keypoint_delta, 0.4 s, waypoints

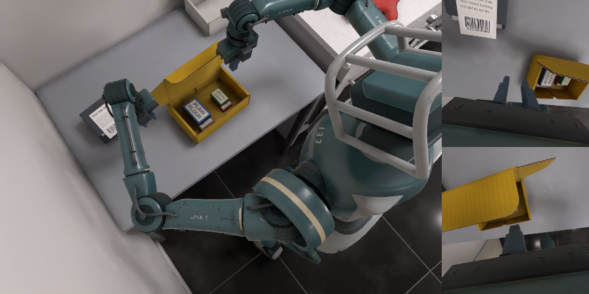R 43 888 579, -7 100 -5, 79 8 61, 0. L -214 959 434, 14 98 10, 77 -17 61, 26. Base. Camera 1121, 1 94 34, 100 -1 0

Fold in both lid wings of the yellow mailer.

R588526578464488471463495470 L449487517543471533558489545 B500500500
